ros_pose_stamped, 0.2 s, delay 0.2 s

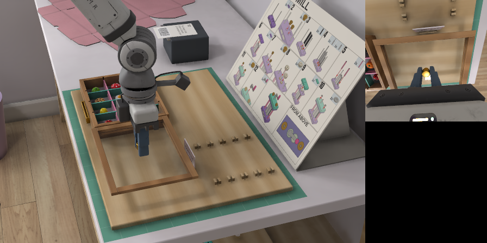R 511 -123 79, -1 0 -100, -3 -100 0, 19. Base. Camera 281 -1076 795, 26 79 -56, 95 -32 -1
pose: {position: {x: 0.5111, y: -0.1231, z: 0.0791}, orientation: {x: -1.000, y: 0.014, z: 0.005, w: 0.002}}
gripper: {position: 0.0189}
base: {forward: 0.0000, left: 0.0000, turn_left: 0.000}

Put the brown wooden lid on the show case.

pose: {position: {x: 0.5195, y: -0.0219, z: 0.0906}, orientation: {x: -1.000, y: 0.014, z: 0.010, w: 0.006}}
gripper: {position: 0.0000}
base: {forward: -0.0001, left: 0.0000, turn_left: 0.000}
